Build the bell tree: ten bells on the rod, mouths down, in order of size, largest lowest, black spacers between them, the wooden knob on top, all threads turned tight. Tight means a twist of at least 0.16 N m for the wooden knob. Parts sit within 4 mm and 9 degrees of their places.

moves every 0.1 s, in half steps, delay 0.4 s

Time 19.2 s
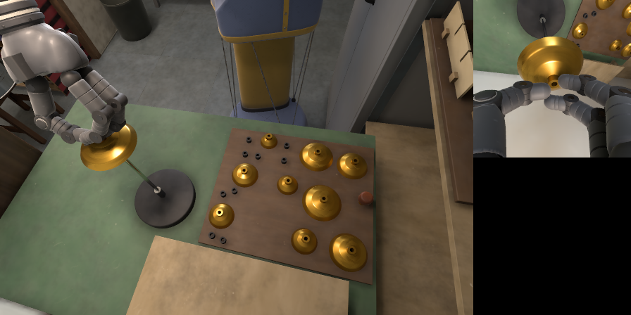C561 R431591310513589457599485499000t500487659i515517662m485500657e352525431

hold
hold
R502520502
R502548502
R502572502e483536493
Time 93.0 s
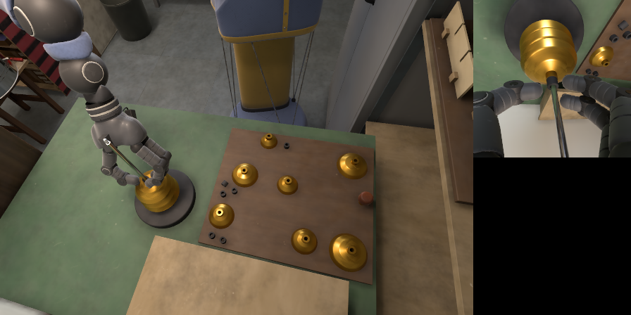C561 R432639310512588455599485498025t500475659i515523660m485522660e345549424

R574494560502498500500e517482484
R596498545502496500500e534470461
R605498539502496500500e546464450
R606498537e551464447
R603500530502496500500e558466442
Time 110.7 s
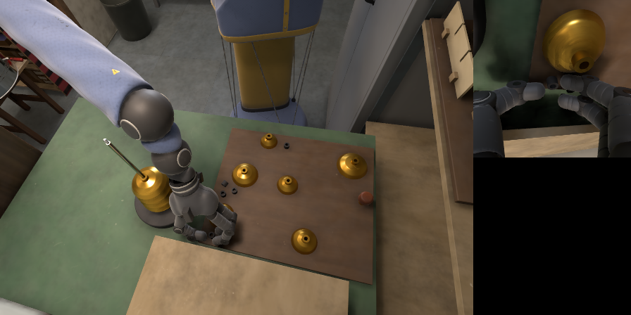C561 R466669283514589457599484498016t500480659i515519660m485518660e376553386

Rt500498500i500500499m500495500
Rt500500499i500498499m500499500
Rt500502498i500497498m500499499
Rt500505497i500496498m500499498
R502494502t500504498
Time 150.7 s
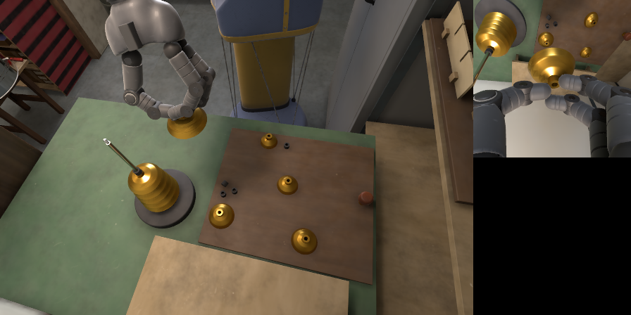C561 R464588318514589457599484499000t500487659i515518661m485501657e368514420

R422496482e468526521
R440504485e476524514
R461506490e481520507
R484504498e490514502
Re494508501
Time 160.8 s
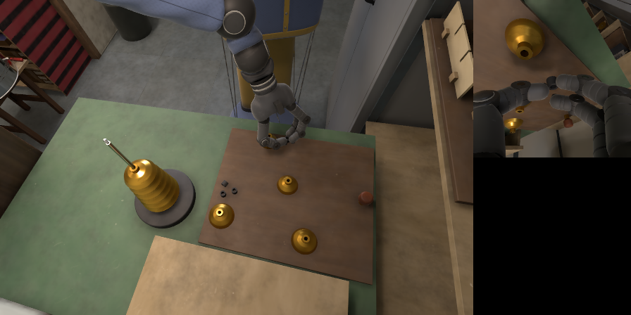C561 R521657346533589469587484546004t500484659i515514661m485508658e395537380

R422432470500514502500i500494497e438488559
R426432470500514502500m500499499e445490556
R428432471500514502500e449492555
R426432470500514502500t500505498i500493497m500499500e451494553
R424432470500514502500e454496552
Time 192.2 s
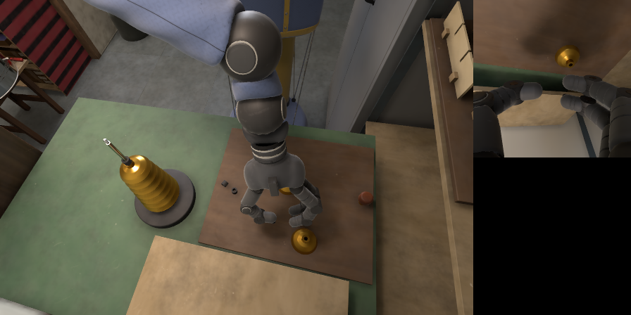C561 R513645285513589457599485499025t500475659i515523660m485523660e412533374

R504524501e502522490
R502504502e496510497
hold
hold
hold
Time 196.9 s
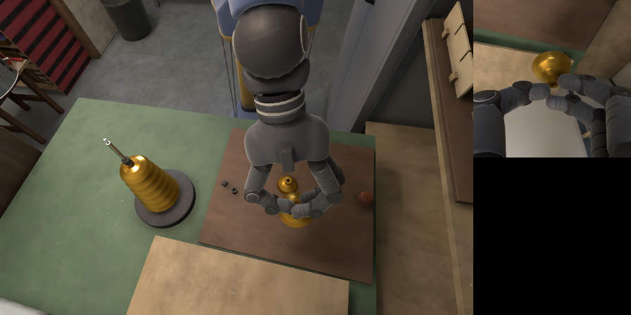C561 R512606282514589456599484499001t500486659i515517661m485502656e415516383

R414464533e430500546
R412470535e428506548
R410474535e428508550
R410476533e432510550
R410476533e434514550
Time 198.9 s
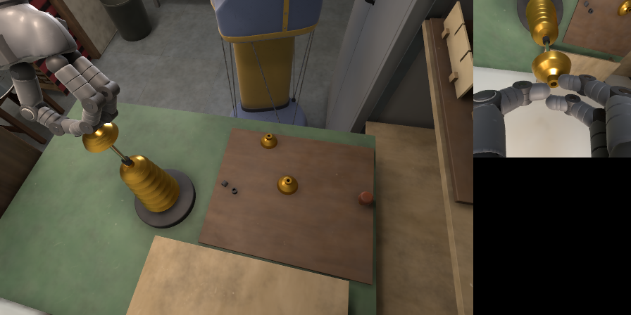C561 R431583310513589456599485499001t500486659i515517661m485502656e354522432

R504528503
R504532503
R504530503
R503524505
R503518505e494510501
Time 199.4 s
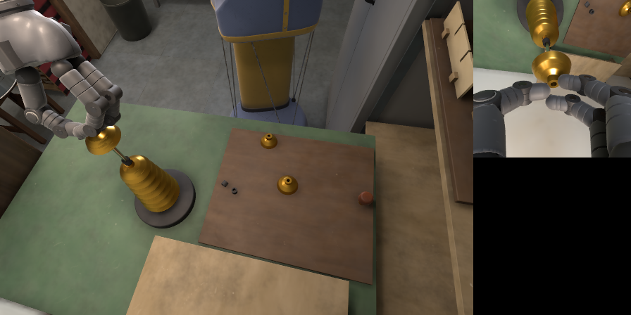C561 R432586310513589456599485499001t500486659i515517661m485502656e353523432

R502512502
R502504502
hold
hold
hold
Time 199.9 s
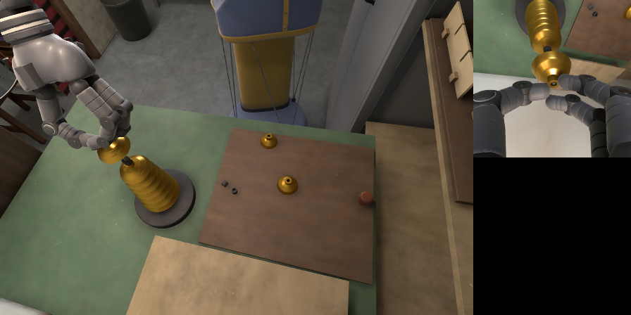C561 R432594310513589456599485499001t500486659i515517661m485502656e352526431

R504518503
R504540503
R502554502
R502554502e487528494
R502542502e490520496
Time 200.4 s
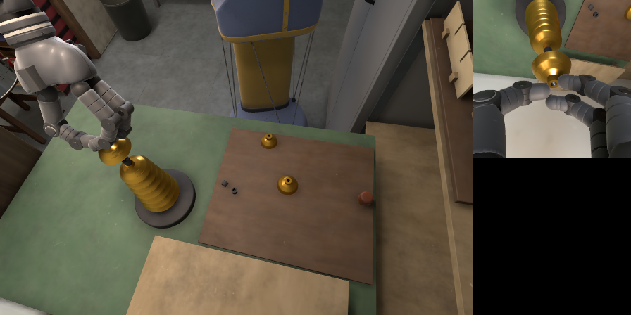C561 R432595310513589456599485499001t500486659i515517661m485502656e352527431

R502526502t500507496i500491496
R504510503t500502499i500496499
Rt500499500i500501500m500501500
Rt500498500i500502500m500502500
Rt500496500i500504500m500504500
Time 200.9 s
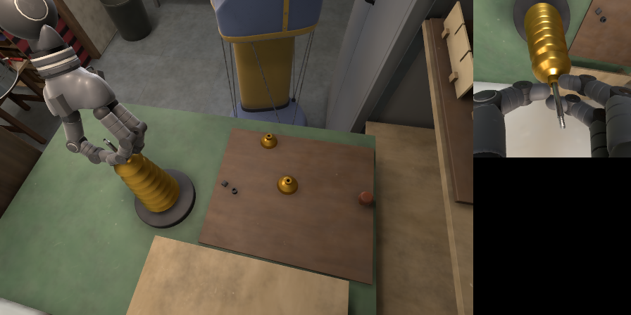C561 R432609310513589457599485499001t500486659i515517661m485502656e349532429

Rt500495500i500504500m500505500
Rt500491499i500509499m500516502
Ri500505499m500516503
Ri500501499m500513503
Ri500498500
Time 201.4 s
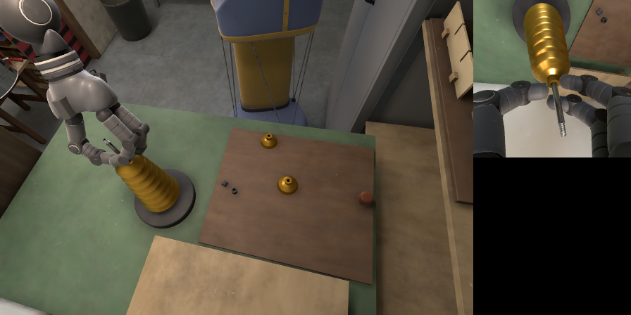C561 R432610310513589456599485499006t500483659i515520661m485505656e349533429

hold
Rt500500501m500502501
hold
hold
R502492527
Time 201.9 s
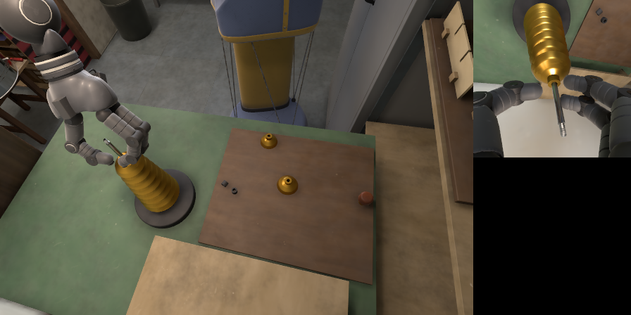C561 R432610310513589456599485499025t500475658i515524660m485522659e349533429

R504488553
R514490567500498500500e477510533
R530500567500496500500e484506524
R555516553502494500500e498502502
R575530538502490500500e511498479
R586536530502488500500e519496469
R587538528500488500500e522498465
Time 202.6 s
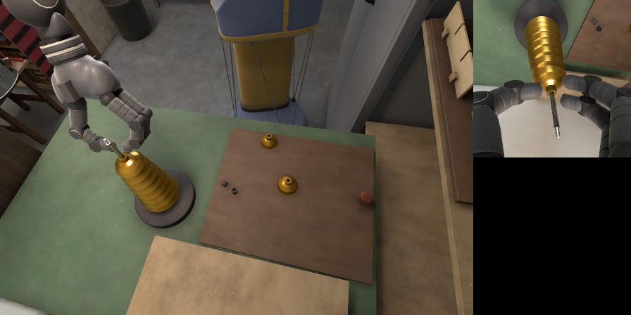C561 R433609319514589456599485500025t500475659i515523660m485523660e345534434

R585544523500486498500e525500459
R583544513500484498500
R577552498500482498500
R572560481500482498500
R560564463500480498500e529526442
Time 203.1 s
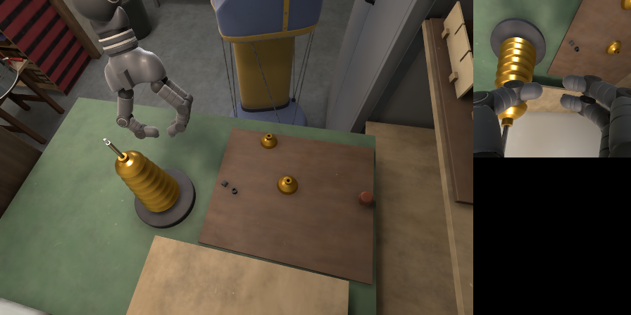C561 R452618329517589458599485508025t500475659i515523660m485523660e350532428

R550566453500480498500e529530444
R542566448500480498500e525538445
R537566447498482498500e522542449
R527564458498486498500e517542458
R518562472498490500500e509542467
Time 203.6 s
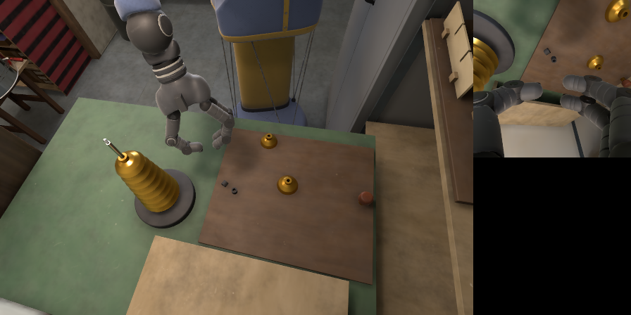C561 R472633326524589462596485524025t500475659i515523660m485523660e360533412

R511556483498494500500e502538476
R505552491e499536482
R503550496e498534484
R502544500e496532487
R502522500e495520495
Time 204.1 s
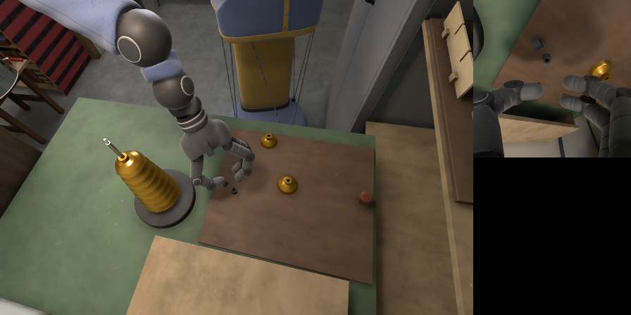C561 R481653314529590467591484538025t500475659i515523660m485523660e368542398

R502506502e496508499
hold
R502496502
hold
hold
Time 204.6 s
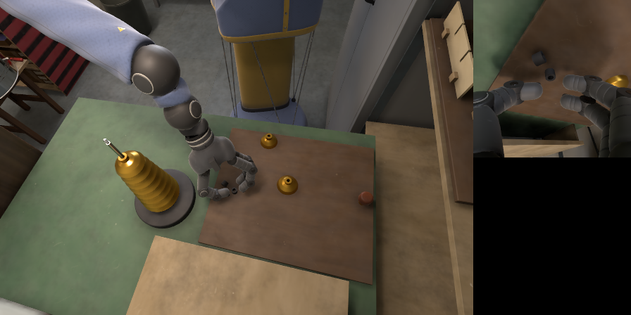C561 R482665313530589467591484539025t500475659i515523660m485523660e369548394

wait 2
R502502502
R502508502
R502512502
R502512502
R502510502
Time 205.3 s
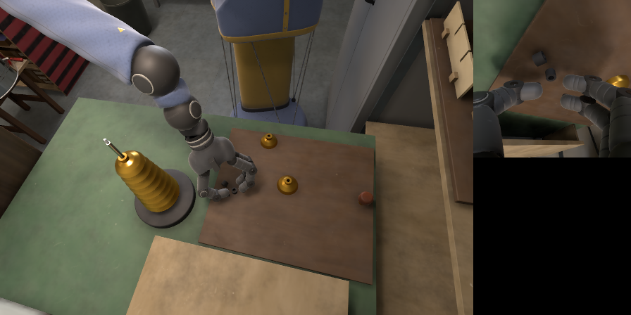C561 R482665313530589467591484539025t500475659i515523660m485523660e369548394

R502506502
hold
hold
Rt500505500i500496500m500496500
Ri500495500m500495500
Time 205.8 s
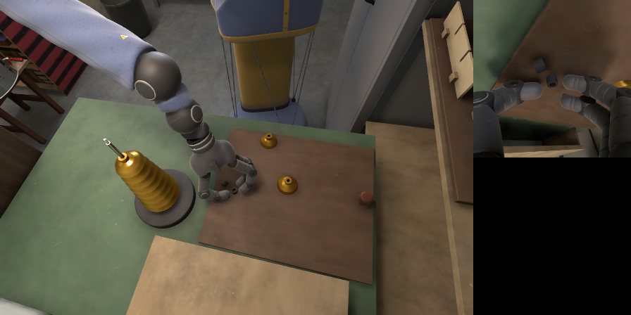C561 R482669313530589467591484539025t500475659i515523660m485523660e369550393

Rt500505500i500495500m500495500
Rt500503500i500495500m500495500
Rt500503500i500495500m500495500
Rt500503500i500495500m500495500
Rt500504500i500495500m500495500
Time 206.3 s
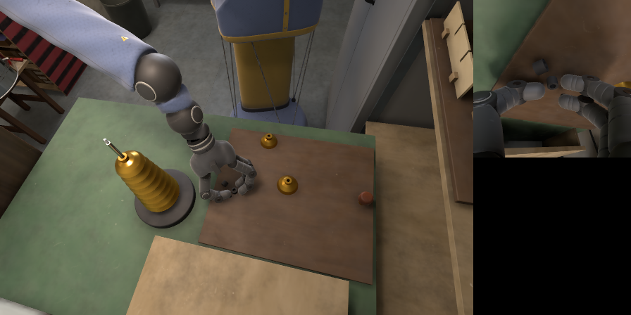C561 R482669313530589467591484539017t500480659i515520660m485519660e369550393

Rt500504500i500495500m500495500
Rt500499499i500500499m500495500
Rt500501499i500498499m500498500
Rt500503498i500497498m500500499
Rt500505498i500495498m500499499
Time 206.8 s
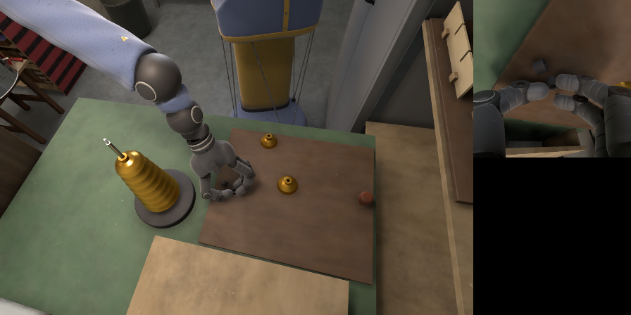C561 R482669313530589466591484539007t500484660i515514661m485512660e369550393

R502496502t500506497m500498498
R504482503i500494497
R504460503i500493497e494484511
R502432502500502500500e495468519
R501412504500506500500e496460524
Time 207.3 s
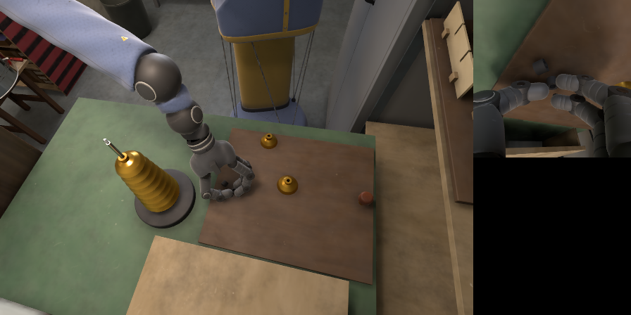C561 R482669313530589467591484539005t500484659i515514661m485509659e369550393

R503400505500506500500e498456524
R504398503500506500500e500454524
R504398503500506500500e507454523
R504398503502508502500e505456523
R502396502500508502500e507458523
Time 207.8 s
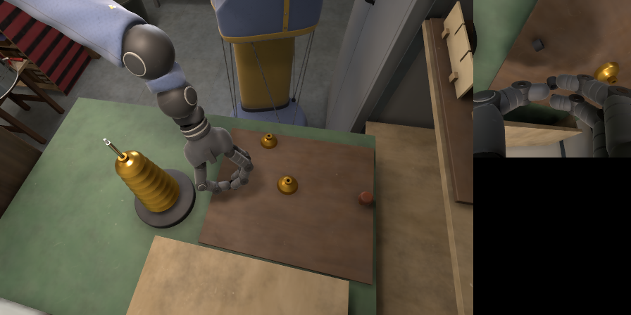C561 R482653313530589465592484536003t500485659i515515661m485507658e369544397

R500398502500506500500e506458525
R491396503500508500500e502460529
R480400501500510502500e497464532
R464408500502512500500e490470537
R447416500502514500500
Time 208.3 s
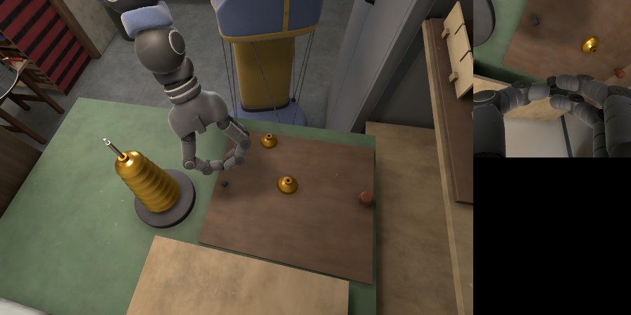C561 R482625313527589463594484530003t500485659i515515661m485507658e370530404

R434426498500516502500
R424436496500518502500
R417444497500518500500t500504498i500492496e472496540
R415452499500518500500e472498540
R415456497500518502500e472504536
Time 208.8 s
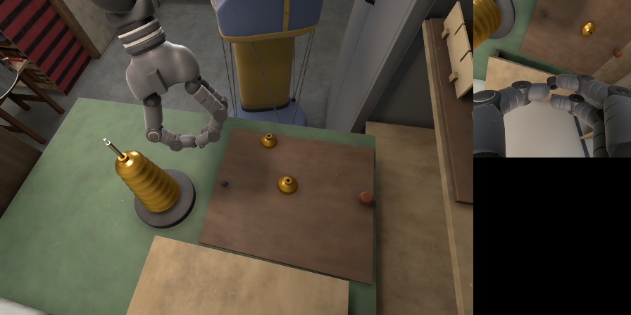C561 R471600312523589461597484520003t500485659i515515662m485507658e368520414

R415464497500516502500e475508533
R417480497502512502500e471514528
R426496497500508502500e472520522
R448512498500506502500
R474520500500504502500
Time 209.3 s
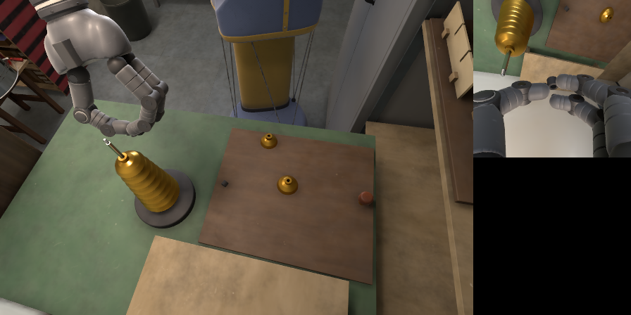C561 R447587311517589457598483504003t500485659i515514661m485507658e360519426

R492514501
hold
hold
R503498507
R501500506
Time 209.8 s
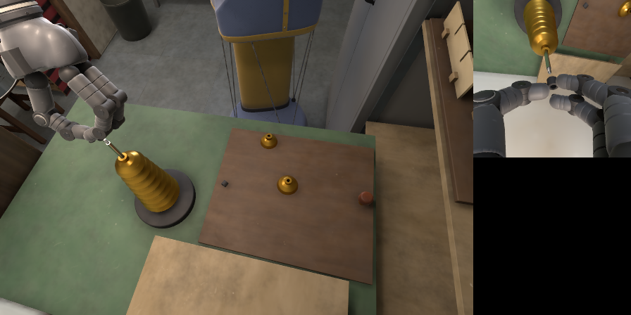C561 R432589310514589457599483498003t500485659i515514661m485507658e353523432

R501504504
R502510502
R504514503
R503516505
R503516505i500491495
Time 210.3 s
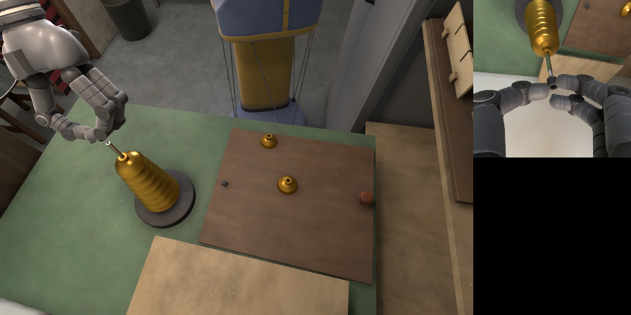C561 R432589311513589456599484497003t500485659i515514661m485507658e353524432

R502512502
R502506502
hold
hold
hold
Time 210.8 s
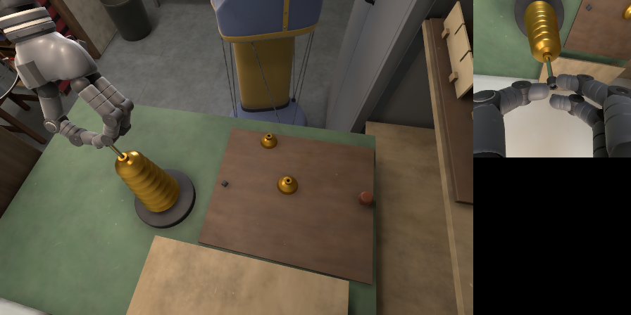C561 R432594311513589457599484497003t500485659i515514661m485507658e351526431

R502512502
R502530502e492516499
R502542502e490520496
R504542503e489524494
R504532503e490520496
R504520503t500503499i500493496
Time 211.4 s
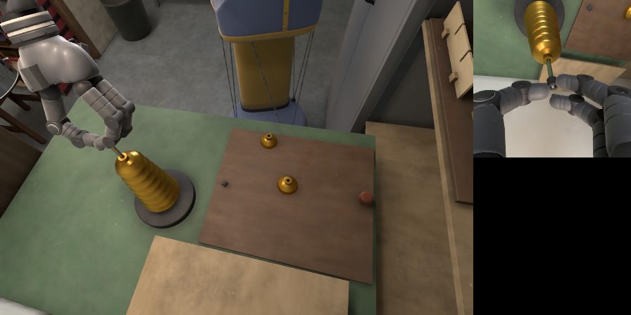C561 R432596311513589457599484497003t500485659i515514661m485507658e351527431

R504508503t500501500i500498499
Rt500499500i500501500m500501500
Rt500498500i500503500m500502500
Rt500496500i500504500m500504500
Rt500495500i500505500m500506500
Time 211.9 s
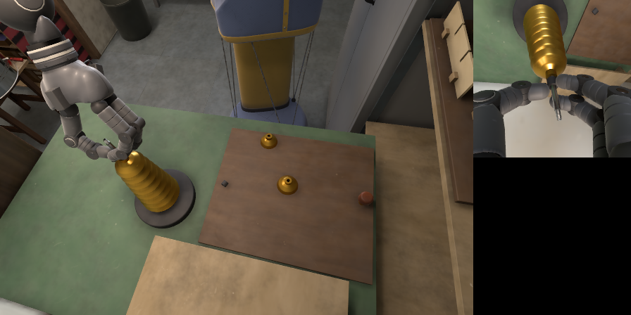C561 R432606311513589457599484497003t500485659i515514661m485507658e349531430

Rt500492499i500508499m500512501
Rt500494499i500506499m500511501
Ri500503499m500508501
Rt500499500m500504501
hold
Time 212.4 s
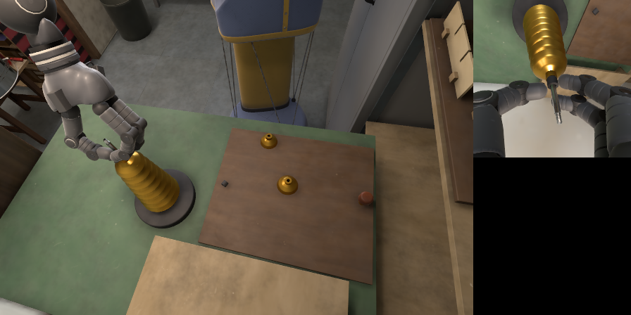C561 R432607311513589457599484497011t500481659i515518661m485511658e349531430

hold
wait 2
R502492527
R506490554
R516494567
R530504565e487504520
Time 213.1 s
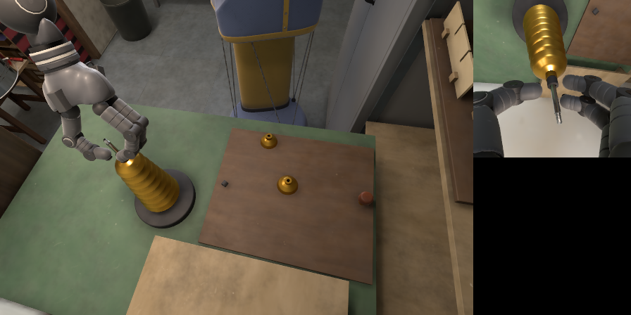C561 R432607311513589457599484497025t500475658i515523660m485522660e349531430

R553524547e505494497
R575542528e519494471
R585550515e529494454
R587552511e535492447
R588550508500498500500e541492442
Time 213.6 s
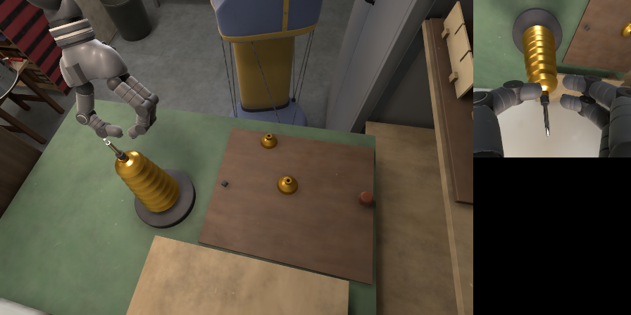C561 R436607325513589456599484497025t500475658i515523660m485522660e346533435

R587546503e548492439
R589544498e555494434
R590542492e559496432
R591540486e564498429
R592538482e568502430
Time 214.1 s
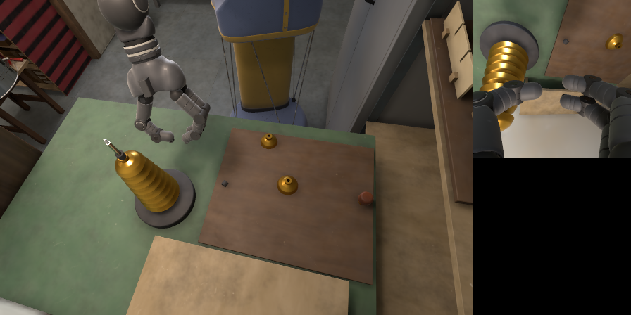C561 R460622327513589457599485498025t500475658i515523660m485522660e356528422

R592540482e571504432
R590540482500498500500e573508432
R590536480e575512435
R590538482e576514439
R590542482e580520440
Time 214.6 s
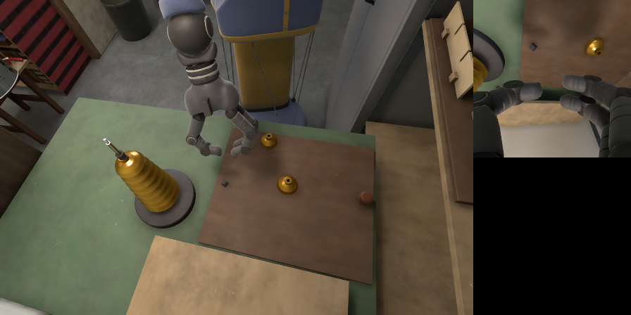C561 R484634323513589457599485498025t500475658i515523660m485522660e376524402

R584542483e573524445
R567548486e556528454
R542550492e536534465
R523550497e518536472
R510542500e507534479
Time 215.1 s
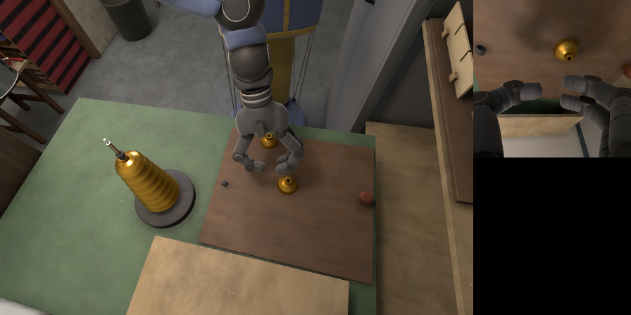C561 R509646317513589457599485498025t500475658i515523660m485522660e400526384

R506524501e500522488
hold
hold
hold
R502498502
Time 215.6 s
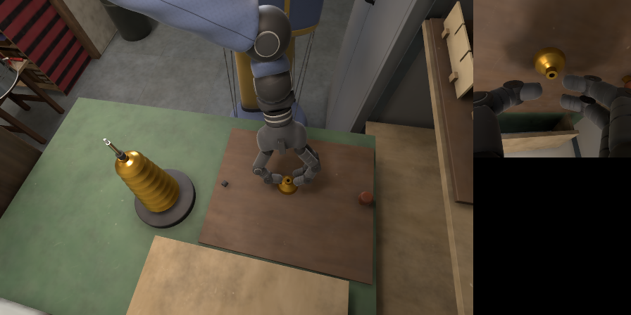C561 R517660315513589457599485498025t500475658i515523660m485522660e412533374

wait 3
R500502502
R500508502
R502512500
R502512500
R502508502
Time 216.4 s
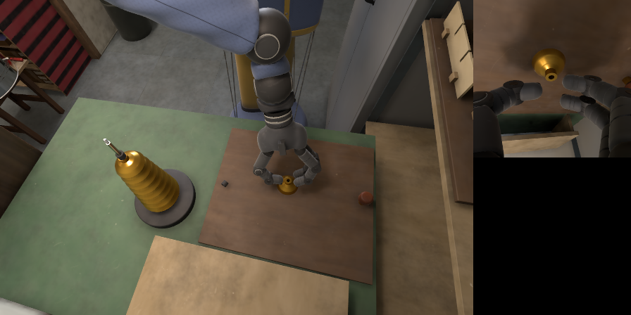C561 R518660315513589457599485499025t500475658i515523660m485522660e412534374

R502506502
hold
hold
Rt500505500i500496500m500496500
Rt500506500i500495500
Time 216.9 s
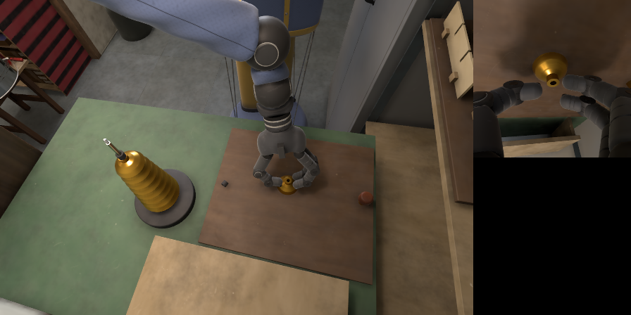C561 R517663315513589457599485499025t500475658i515523660m485522660e412536373

Ri500495500m500496500
Rt500504500i500495500m500496500
Ri500495500m500496500
Rt500503500i500495500m500496501
Rt500499500i500500499m500496501
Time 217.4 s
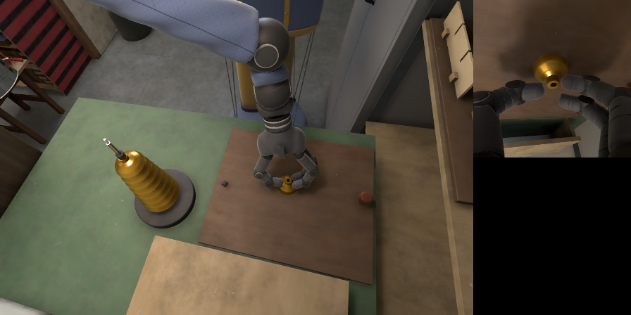C561 R517664315513589457599485499018t500479659i515520660m485520660e412536372

Ri500501499m500495500
Rm500495500
Rm500495500
Rt500502499i500499499m500499499
Rt500506497i500495498m500497497
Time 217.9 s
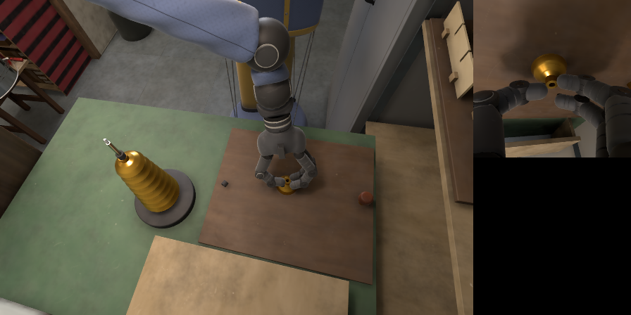C561 R517664315513589457599485499010t500482659i515516661m485514660e412536372

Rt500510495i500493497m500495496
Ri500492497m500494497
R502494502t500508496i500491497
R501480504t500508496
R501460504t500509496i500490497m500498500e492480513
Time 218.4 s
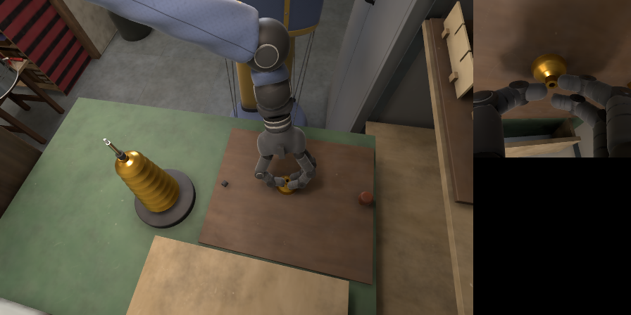C561 R517664315513589457599485499007t500483658i515516659m485509659e412536372

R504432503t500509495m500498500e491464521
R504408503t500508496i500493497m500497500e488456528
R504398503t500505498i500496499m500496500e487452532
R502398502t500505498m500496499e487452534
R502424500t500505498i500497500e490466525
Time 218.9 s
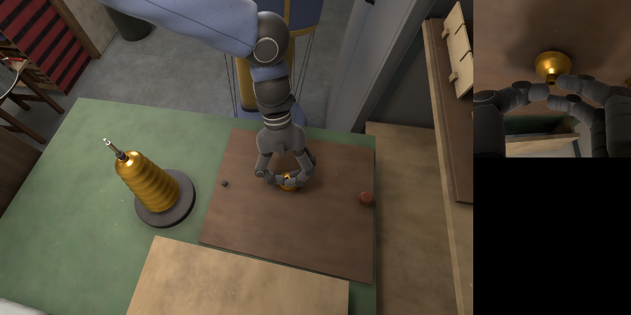C561 R517660315513589457599485499000t500487657i515513659m485503656e412534374

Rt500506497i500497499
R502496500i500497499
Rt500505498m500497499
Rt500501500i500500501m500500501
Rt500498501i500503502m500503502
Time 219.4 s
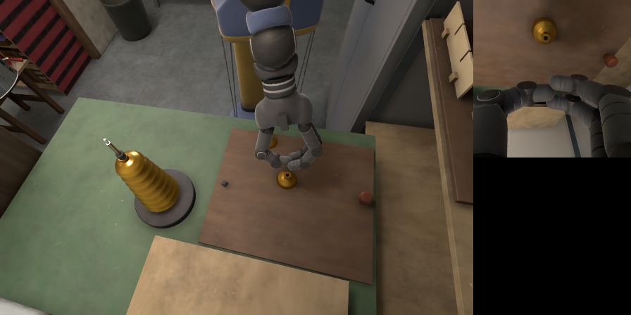C561 R517635315513589456599484499000t500492656i515506657m485503657e409521383

R501506506t500497501i500503502m500504502
R502526510t500492501i500508501m500509501
R502546514t500486502i500513501m500515501
R502564516t500487501i500514500m500515500e499536478
R502568516e502538476
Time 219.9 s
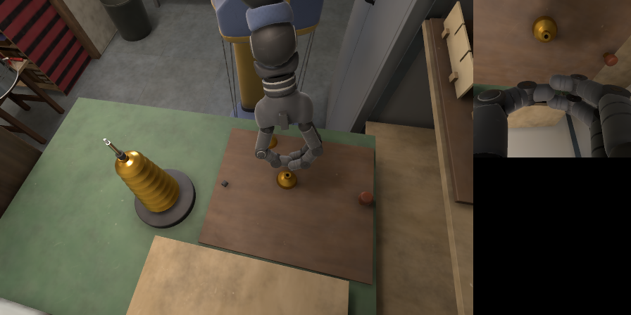C561 R517635315513589457599485499000t500492657i515506658m485504659e409520383

R502560512i500505500e499534480
R503548509
R503542507
R503530505
R502514502
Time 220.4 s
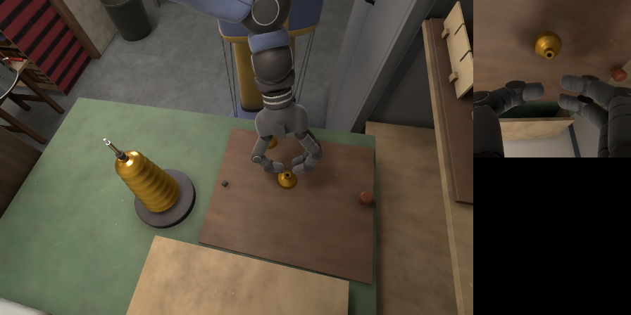C561 R517649318513589457599485498021t500477659i515521659m485521660e410527378

R502500502
hold
hold
hold
hold
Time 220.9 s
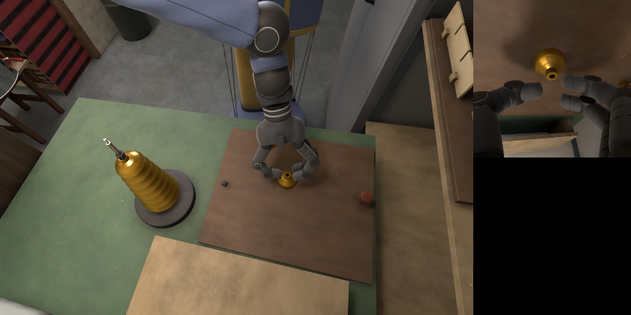C561 R517660319513589457599485499024t500476659i515523660m485522660e411533374

hold
R502498502
hold
R502498502
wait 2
R502504500
R504510501
R504514501
R504512503
R502510502
